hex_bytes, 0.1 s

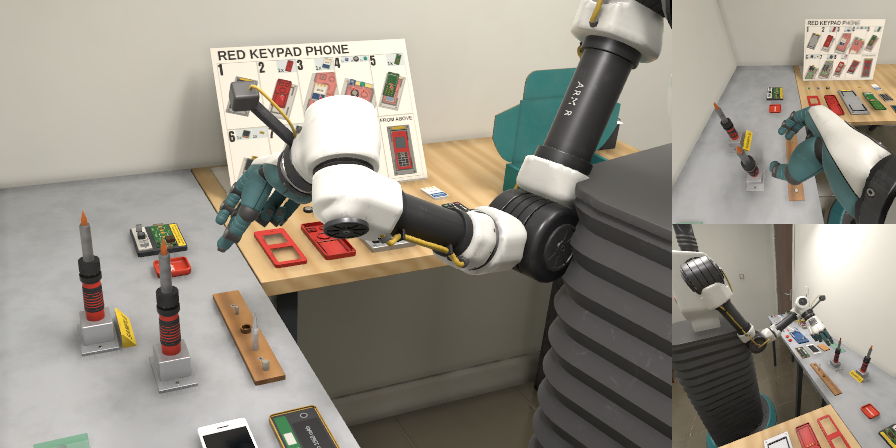R -116 391 809, -58 82 -3, -5 1 100, 44, tips 15 17 124, 24 77 125, 6 77 126, -10 40 66, -21 40 59. Base. Camera 583, 1 42 91, 100 -3 0

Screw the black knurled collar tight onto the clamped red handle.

8018007FA80080080089F800800800800800800800800800800800800800800800800800800
